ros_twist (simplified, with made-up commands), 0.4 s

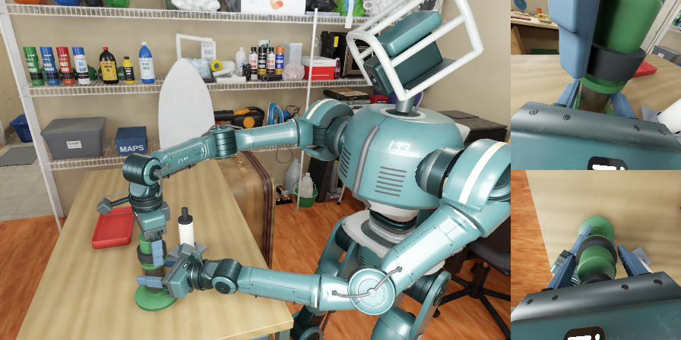R 597 -213 141, 1 -1 -100, -4 -100 1, 77. L 607 -225 72, 62 -76 -20, -78 -63 0, 55. Base. Camera 745 405 628, -53 -74 -42, -82 57 2

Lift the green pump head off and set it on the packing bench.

right_twist: {linear: {x: -0.001, y: -0.001, z: 0.001}, angular: {x: 0.03, y: -0.01, z: -1.66}}
right_gripper: {position: 0.037}
left_twist: {linear: {x: 0.000, y: 0.000, z: 0.000}, angular: {x: 0.00, y: 0.00, z: 0.00}}
left_gripper: {position: 0.045}
cmd_vel: {linear: {x: 0.000, y: 0.000}, angular: {z: 0.000}}
